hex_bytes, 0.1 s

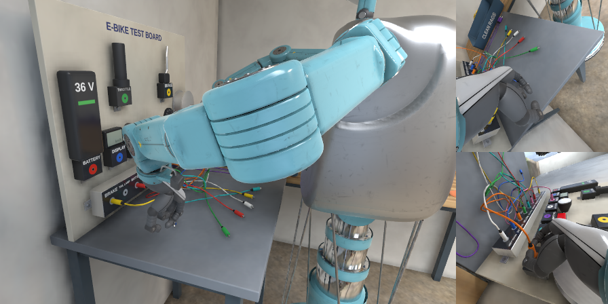R -154 256 1093, -53 82 22, -38 0 -93, 1, tips 19 36 106, 19 58 108, 7 45 63. L -132 339 489, -26 94 -22, -40 -31 -86, 11, tips 18 -28 107, 17 -66 108, 6 -43 74. Base. Camera 429, 1 30 95, 100 -4 0

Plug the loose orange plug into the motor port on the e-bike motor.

7F87F7808800800800FFF800800800800800800800800800800800800800800800E09800800800800800800800800800800800800
